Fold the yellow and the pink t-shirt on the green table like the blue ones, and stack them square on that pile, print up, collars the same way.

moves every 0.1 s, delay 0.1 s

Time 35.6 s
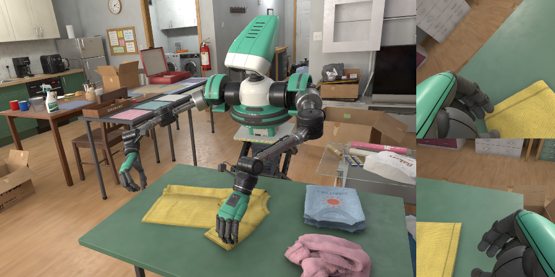C520 R425639504544586476449502414023t515528624i521566625m504566625r487567622l473569609e436600617 L503648438500600500568500573022t515472624i521435625m504434626r488434622l472432610e586589508

R525498473505490512500e503482467
R520495476505491513500e504481470
R515493480505492513500e505480473
R510491483504493513500e506479477
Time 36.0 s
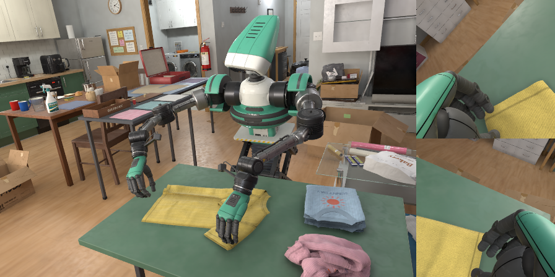C520 R434638493531594489462502407023t515528624i521566625m504566625r487567622l473569609e437592604 L503648438500600500568500573022t515472624i521435625m504434626r488434622l472432610e586589508

R506490486503494513500e506479480
R504489488503495512500e506480483
R502489490503496511500e506482485
R500490491503497510500e506484488
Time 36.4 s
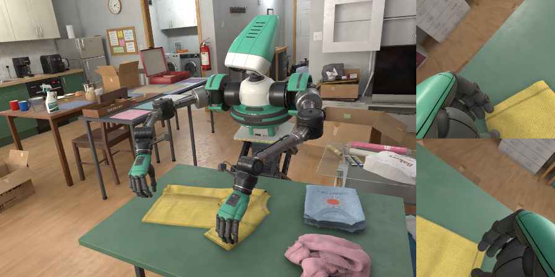C520 R436634487514599496470501405023t515528624i521566625m504566625r487567622l473569609e440584596 L503648438500600500568500573022t515472624i521435625m504434626r488434622l472432610e586589508

R498490493502498509500e505486491
R498491496501498507500e503489493
R498493497501499505500e503492496
R499496498500499504500e502495497
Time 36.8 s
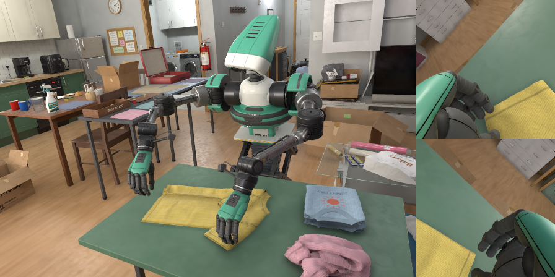C520 R435630485502600500473500404023t515528624i521566625m504566625r487567622l473569609e442579593 L503648438500600500568500573022t515472624i521435625m504434626r488434622l472432610e586589508

hold
R500499500500500500500
hold
hold
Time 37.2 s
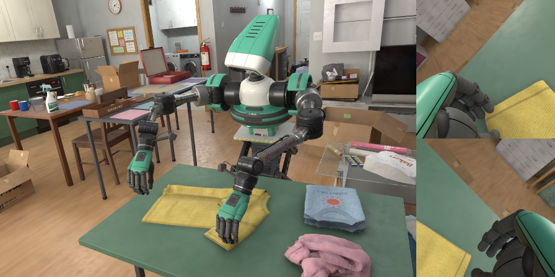C520 R434630484500600500474500404023t515528624i521566625m504566625r487567622l473569609e442578593 L503648438500600500568500573022t515472624i521435625m504434626r488434622l472432610e585589508

R501500500
R500506498
R499513496
R499521494
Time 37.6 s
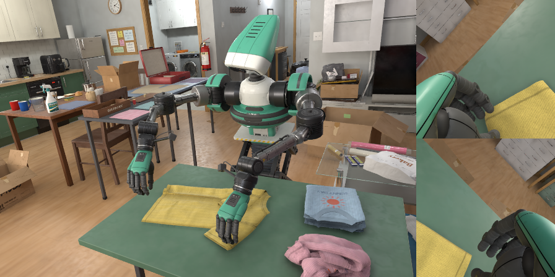C520 R434632484500600500474500404023t515528624i521566625m504566625r487567622l473569609e443579591 L503648438500600500568500573022t515472624i521435625m504434626r488434622l472432610e585589508

R499526493
R498528493
R498527493
R499521494
